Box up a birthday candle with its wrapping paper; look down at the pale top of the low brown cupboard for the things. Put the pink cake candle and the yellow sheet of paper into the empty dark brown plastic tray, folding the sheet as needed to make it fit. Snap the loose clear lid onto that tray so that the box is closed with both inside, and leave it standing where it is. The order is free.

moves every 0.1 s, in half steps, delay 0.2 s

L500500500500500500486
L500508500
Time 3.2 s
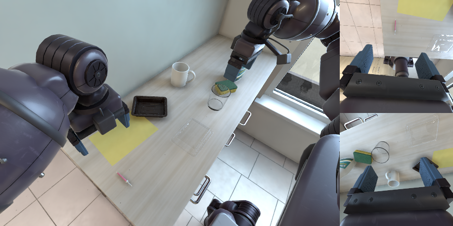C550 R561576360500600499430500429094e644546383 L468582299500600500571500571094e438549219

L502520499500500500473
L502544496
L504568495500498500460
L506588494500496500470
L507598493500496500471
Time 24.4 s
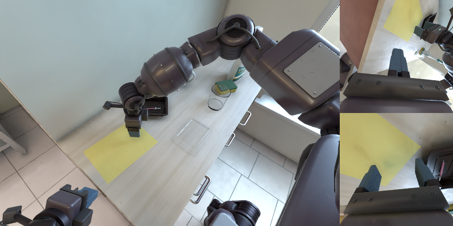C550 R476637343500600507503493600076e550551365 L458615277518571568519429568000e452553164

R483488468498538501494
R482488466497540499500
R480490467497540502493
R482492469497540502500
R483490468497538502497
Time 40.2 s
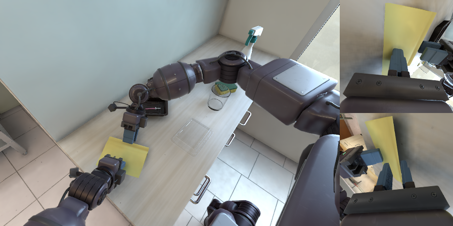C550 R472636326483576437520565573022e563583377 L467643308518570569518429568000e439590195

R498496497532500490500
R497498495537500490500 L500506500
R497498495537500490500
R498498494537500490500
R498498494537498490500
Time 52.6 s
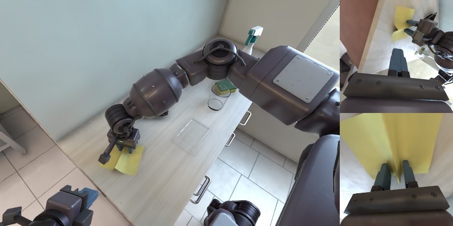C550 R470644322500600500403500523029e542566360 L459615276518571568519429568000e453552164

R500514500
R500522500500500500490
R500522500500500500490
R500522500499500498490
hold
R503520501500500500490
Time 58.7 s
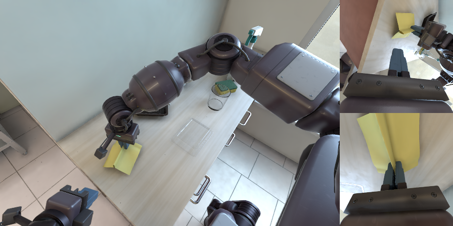C550 R470634321503600496404504529003e544562361 L459615276518571568519429568000e453552164

R507496486479530487500
R508498483479530487500
R504500485478530488500
R505500487478532488500
R505498487478532486500
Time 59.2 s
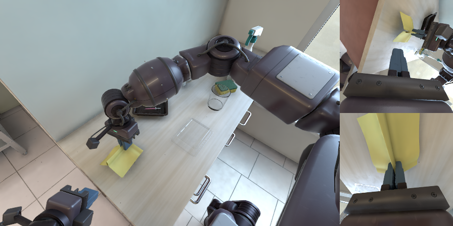C550 R472632318509597479414519548003e545565362 L459615276518571568519429568000e453552164

R506496484478530486500
R506498484479530487500
R504498485478532488500
R504498485478532488500
R504496485479530487500
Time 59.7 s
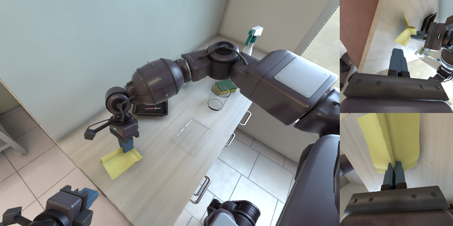C550 R473631314511590458433538564003e547570365 L459615276518571568519429568000e453552164

R504494485479530487500e513512513
R505496487478530486500e516512513
R504496488478530488500
R503496486479530487500
R503496486479532487500
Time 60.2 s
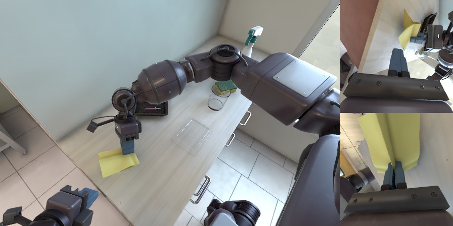C550 R474630310507579440457557570003e551574369 L459615276518571568519429568000e453553164

R503494486479532487500
R503496486478532488500
R501494487478530488500
R501494487478530488500
R501494487479530487500
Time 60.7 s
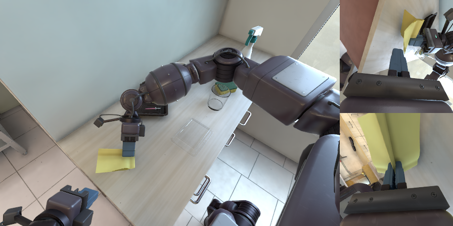C550 R475628307496567426484573566003e556579372 L459615276518571568519429568000e453553164

R503498491479530487500
R504502495481528489500 L500502500
R505518504484522491500 L499502498
R507534517491514494500 L500504500499500498500
R509548528498506497500 L503508508
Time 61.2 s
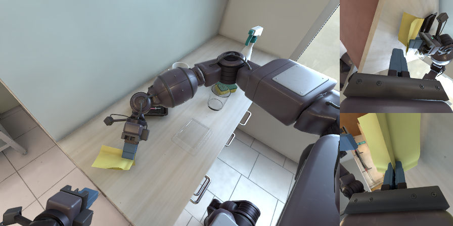C550 R475627304482553417508584553003e562584376 L459615276518571568519429568000e453553164

R510554532505502497500 L506514523
R510548529515500494500 L511524541
R507532524527500494500 L515532558
R505518521533500492500 L520538569
R505514518533500492500 L522542575
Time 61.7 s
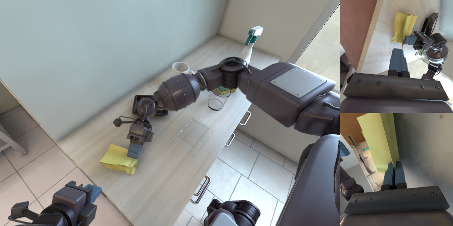C550 R477639311479557420516582554003e566586378 L460619282519571568518430569000e447561170

R503510515526498492500 L520544573
R502506511517500496500 L519538567
R501504504508500497500 L514528549
L510518532
R500500500 L506510515
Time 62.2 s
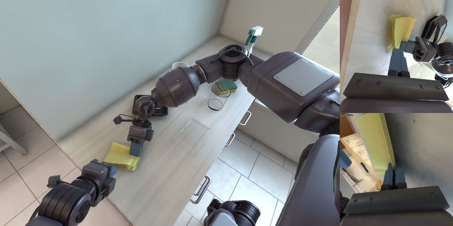C550 R478641314483573434520568571003e562577377 L465628298519571568518430569000e440577184

hold
hold
hold
hold
hold
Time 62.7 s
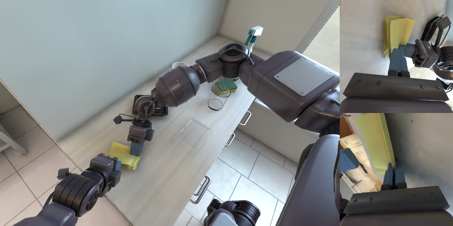C550 R478642315483574435520567571003e562576377 L466631303519571568518430569000e439581188

hold
R499502498
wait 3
L503502512
L507506524
R500500500 L509514535
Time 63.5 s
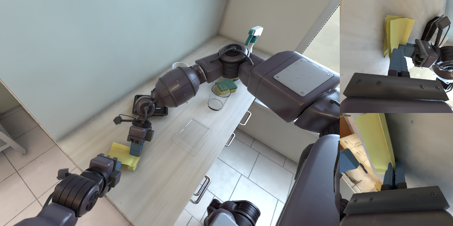C550 R478642314483574435520567571003e562577376 L466631303519571568518430569000e439581188

L509520535
L506528523e496522527
Re496490498 L502538506
L498540494
R499498498 L498534489
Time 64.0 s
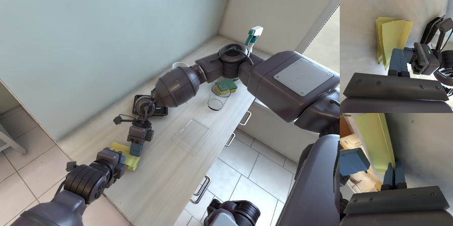C550 R478642314483574435520567571003e562577377 L468635310519571568518430569000e438587195

L498526489
R500502500 L499518491
L498508494
hold
L500502500
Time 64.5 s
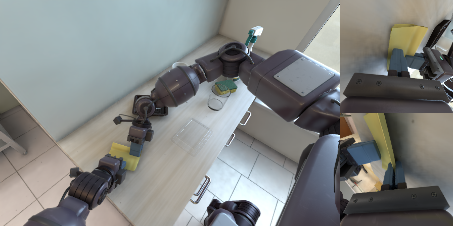C550 R478642314483574435520567571003e561575376 L467642308519571568518429569000e439590194

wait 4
L500502500
L500504500
L500506500
L500508500
hold
hold
